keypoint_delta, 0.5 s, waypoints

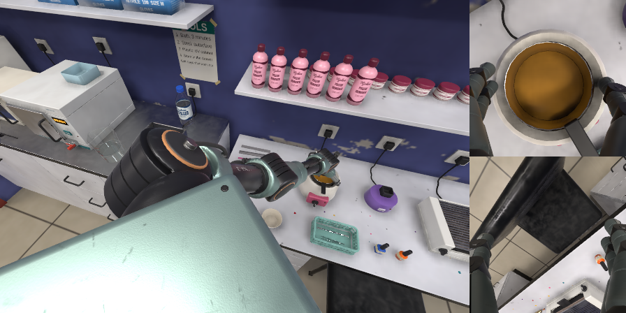R 544 643 -66, 0 100 0, -46 0 89, 126, tips 0 -75 146, 12 74 147, -12 74 147. L 413 765 547, 38 85 37, 62 6 -78, 122, tips 0 70 145, 12 -68 147, -12 -69 146. Camera 1676, 0 76 65, 100 0 0

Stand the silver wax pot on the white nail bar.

R500500500500500500500500500 L500499498497500504502500497t500494501i500501500m500506501
